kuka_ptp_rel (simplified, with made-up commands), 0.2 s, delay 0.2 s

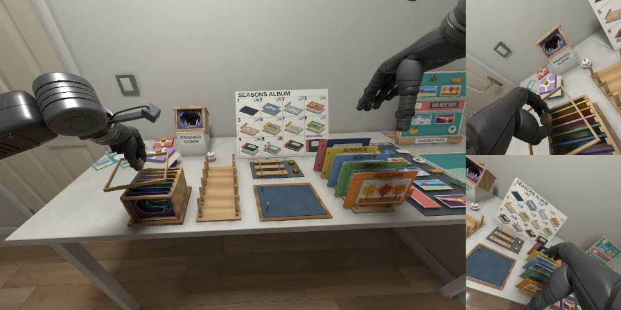R joints 136 46 -81 88 -91 98 -138, 531 -242 306, 0 0 -100, 100 0 0, 96, tips 15 -12 123, 21 106 124, 4 106 125, -13 107 122, -28 104 102. L joints 138 62 -103 114 74 -90 70, 515 315 166, 7 6 -100, -92 -37 -8, 18, tips 16 -29 124, 24 -62 126, 6 -62 125, -11 -43 56, -22 -42 51. Torso joints 166. Base. Camera 184 11 416, 84 11 -54, 11 -99 -2

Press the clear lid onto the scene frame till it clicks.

R: PTP_REL {A1 0.00, A2 -0.04, A3 -0.01, A4 -0.05, A5 -0.01, A6 0.00, A7 -0.02}
L: PTP_REL {A1 -1.31, A2 0.42, A3 -0.03, A4 2.26, A5 -1.06, A6 1.77, A7 -0.38}
L: GRIP(2.8)
